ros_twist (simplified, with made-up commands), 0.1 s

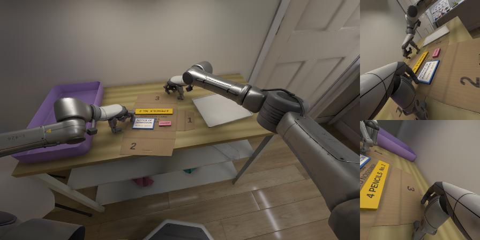R 759 123 9, 7 15 -99, 40 90 16, 31, tips 14 18 123, 16 83 124, 7 47 81, -11 43 72. L 526 305 10, 14 -10 -99, -80 58 -17, 31, tips 14 -18 123, 17 -83 124, 7 -47 80, -11 -44 71. Base. Head 7 48. Camera 131 11 528, 66 8 -75, 12 -99 0

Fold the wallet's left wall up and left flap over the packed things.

right_twist: {linear: {x: 0.046, y: 0.018, z: 0.002}, angular: {x: -0.01, y: -0.03, z: -0.12}}
right_gripper: {position: 0.030}
right_thumb: {thumb_x: 0.000, thumb_y: 0.000, thumb_z: 0.000}
right_index: {index_x: 0.000, index_y: 0.000, index_z: 0.000}
right_middle: {middle_x: 0.000, middle_y: 0.000, middle_z: 0.000}
right_ring: {ring_x: 0.000, ring_y: 0.000, ring_z: 0.000}
left_twist: {linear: {x: 0.063, y: 0.055, z: 0.000}, angular: {x: 0.01, y: 0.07, z: -0.13}}
left_gripper: {position: 0.033}
left_thumb: {thumb_x: 0.000, thumb_y: 0.000, thumb_z: 0.000}
left_index: {index_x: 0.000, index_y: 0.000, index_z: 0.000}
left_middle: {middle_x: 0.000, middle_y: 0.000, middle_z: 0.000}
left_ring: {ring_x: 0.000, ring_y: 0.000, ring_z: 0.000}
cmd_vel: {linear: {x: 0.000, y: 0.000}, angular: {z: 0.00}}
head: {pan: 0.00, tilt: 0.00}
